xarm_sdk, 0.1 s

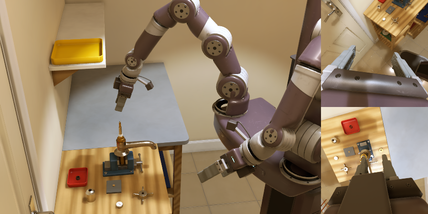R 394 -471 1076, 26 -21 -94, -38 -92 10, 40. L 320 118 1150, 46 -49 -74, -89 -29 -36, 94. Base. Camera 809 804 1871, -36 -77 -52, -91 42 0
right.set_servo_cartesian([394.3, -470.9, 1075.6, 174.0, -18.6, -20.3])
right.set_gripper_position(359)
left.set_servo_cartesian([320.4, 118.1, 1150.5, -153.9, -34.4, -87.6])
left.set_gripper_position(850)
base.move(0.0, 0.0, 0.0)

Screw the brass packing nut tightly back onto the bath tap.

right.set_servo_cartesian([382.7, -509.7, 1069.5, 168.9, -17.2, -10.7])
left.set_servo_cartesian([320.4, 117.9, 1150.4, -153.8, -34.3, -87.6])
base.move(-0.2, -0.1, 0.0)
